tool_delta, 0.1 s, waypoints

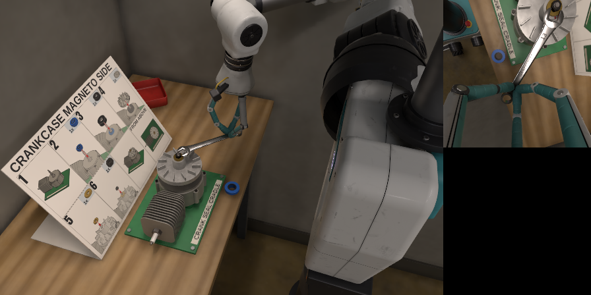R 20 653 704, -8 100 4, -45 -7 89, 1, tips 0 -12 197, 2 2 198, -4 2 198. Base. Camera 815, 0 71 70, 100 0 0

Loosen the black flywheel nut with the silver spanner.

R503500500500500500558t500531486i459475472m542476472 B500499500
